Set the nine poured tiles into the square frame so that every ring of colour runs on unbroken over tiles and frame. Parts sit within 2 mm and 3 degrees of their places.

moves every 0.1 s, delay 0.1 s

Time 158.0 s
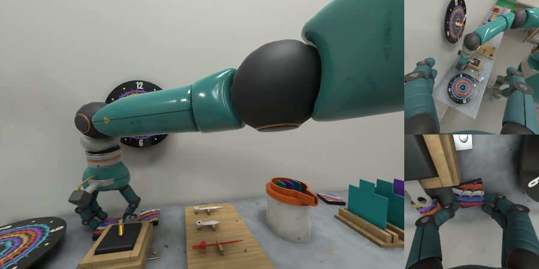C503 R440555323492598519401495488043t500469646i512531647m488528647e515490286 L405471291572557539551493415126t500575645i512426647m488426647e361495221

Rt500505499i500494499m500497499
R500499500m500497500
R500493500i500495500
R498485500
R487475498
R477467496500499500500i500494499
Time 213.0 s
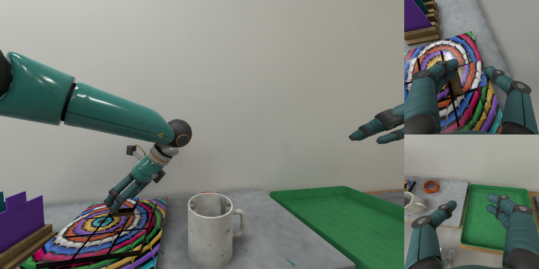C503 R575504310475561575595500532055t500463646i512536647m488536647e618428210 L441549337438578506519508598053t500536646i512467646m488464647e431484280

L500498502490500499500
L500497501484500498500
L501498494489501498500
L502499488
L501500487
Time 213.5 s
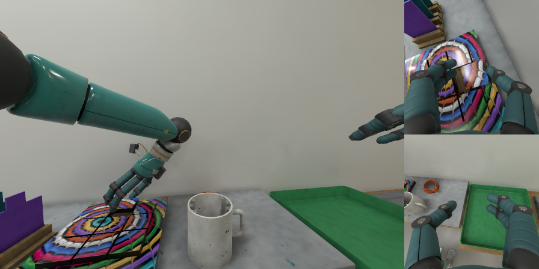C503 R575505310475561575595500532055t500463646i512536647m488536647e618428210 L441548335439579494521523595055t500536646i512465646m488464647e436485280

L501500489
L501500492e495493500
L501500496e500492501
hold
hold
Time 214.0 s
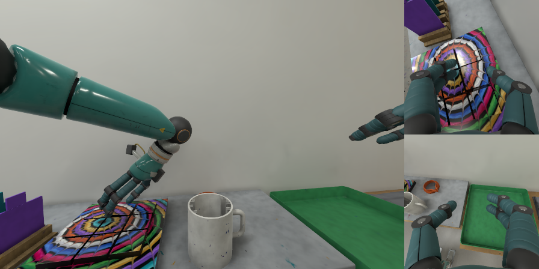C503 R575505310475561575595500532055t500463646i512536647m488536647e618428210 L442549331439579494521523595055t500537646i512465646m488464647e432482280

hold
hold
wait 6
L500493499e500492501
L498487501e500485502
L492486510500500502500
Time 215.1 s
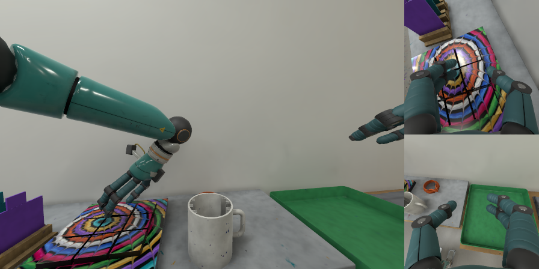C503 R575505310475561575595500532055t500463646i512536647m488536647e618428210 L442548331439579494521523595055t500537646i512465646m488464647e432481280

L486491517499500503500
L487499516
L491507511500501502500
L496512506
L498512502
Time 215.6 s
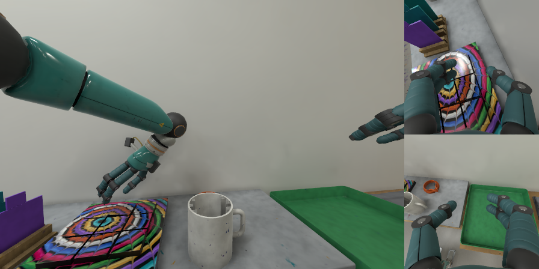C503 R575504310475561575595500532055t500463646i512536647m488536647e618428210 L437545337437577493520525595055t500537646i512465646m488464647e436480280

L500510500
L501506500
L504503501
L508501501
L510500501
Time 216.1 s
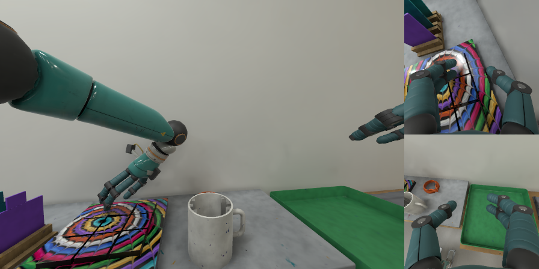C503 R575504310475561575595500532055t500463646i512536647m488536647e618428210 L437549338436577494520525595055t500537646i512465646m488464647e438483280

L510499501
L506500501
hold
hold
hold
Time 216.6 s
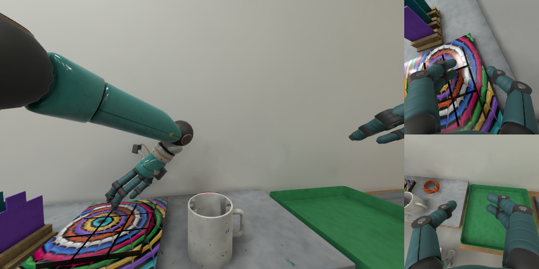C503 R575504310475561575595500532055t500463646i512536647m488536647e618428210 L441549339436577494520525595055t500537646i512465646m488464647e443484280

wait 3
L500493500
L500486498
L502483486
L504483471e470472500
L505480460501500500500e471458498
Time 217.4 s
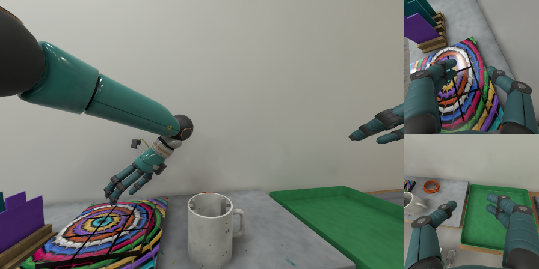C503 R575504310475561575595500532055t500463646i512536647m488536647e618428210 L441544336436577494521525595055t500536646i512465646m488464647e438480280

L506477452t500502500i500497500m500498499e479448494
L506477448t500510500i500490500m500491499e484451491
L506477447i500490500m500491500e489455489
L507478446m500493500e491463489
L507479446e490472490
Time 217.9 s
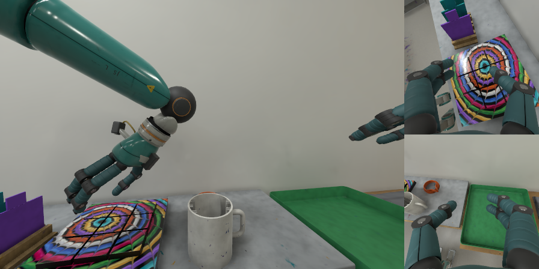C503 R575505310475561575595500532055t500463646i512536647m488536647e618428210 L445532310436577495521523595069t500544646i512458647m488458646e426455277

L507483450e492480492
L506489457e496486494
L505493467
L504497477
L502500487
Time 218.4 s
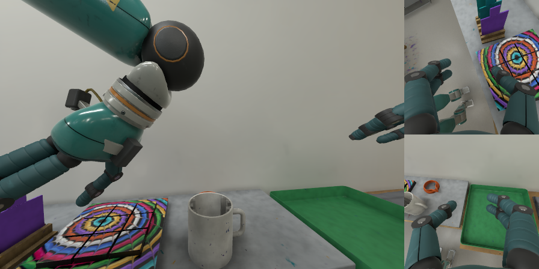C503 R575504310475561575595500532055t500463646i512536647m488536647e618427210 L448524285436577495521524595074t500546646i512455646m488455647e423443273

L501500495
hold
hold
hold
hold
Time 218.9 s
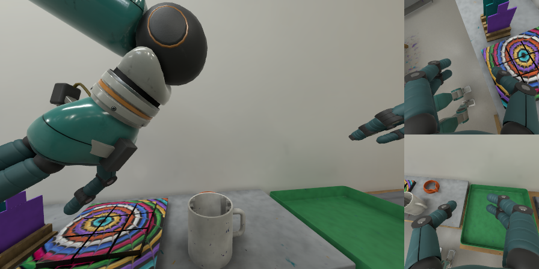C503 R575504310475561575595500532055t500463646i512536647m488536647e618427210 L449524281436577494520524595074t500546646i512455646m488455647e423443272

hold
hold
hold
hold
hold
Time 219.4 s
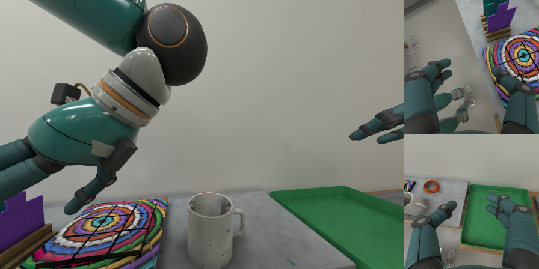C503 R575504310475561575595500532055t500463646i512536647m488536647e618427210 L449524281436577494520524595074t500546646i512455646m488455647e423443273

done
